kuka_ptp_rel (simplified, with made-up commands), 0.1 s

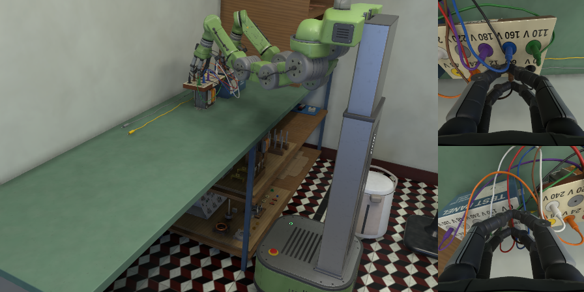R joints 10 23 69 38 121 145 36, 638 -303 185, 30 -8 -95, 25 97 0, 0, tips 18 -2 146, 18 6 148, -18 4 147, -18 -5 147. L joints -27 63 11 49 123 134 60, 689 -82 182, 31 -2 -95, 8 100 0, 0, tips 18 0 146, 18 -8 149, -18 -5 147, -18 5 147. Torso joints 588. Base. Camera -296 1588 742, 41 -80 -44, -88 -47 3

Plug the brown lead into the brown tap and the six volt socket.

R: PTP_REL {A1 0.00, A2 -0.15, A3 0.13, A4 0.07, A5 -0.04, A6 0.06, A7 -0.05}
R: SET_thumb({thumb_x 0.0, thumb_y -22.0, thumb_z 16.0})
R: SET_index({index_x 0.0, index_y 28.0, index_z 27.0})
R: SET_middle({middle_x 0.0, middle_y 27.0, middle_z 26.0})
R: SET_ring({ring_x 0.0, ring_y -26.0, ring_z 26.0})
L: PTP_REL {A1 -0.08, A2 -0.13, A3 0.17, A4 0.11, A5 -0.20, A6 0.23, A7 -0.10}
L: SET_thumb({thumb_x 0.0, thumb_y 23.0, thumb_z 16.0})
L: SET_index({index_x 0.0, index_y -27.0, index_z 26.0})
L: SET_middle({middle_x 0.0, middle_y -27.1, middle_z 25.0})
L: SET_ring({ring_x 0.0, ring_y 26.9, ring_z 25.0})
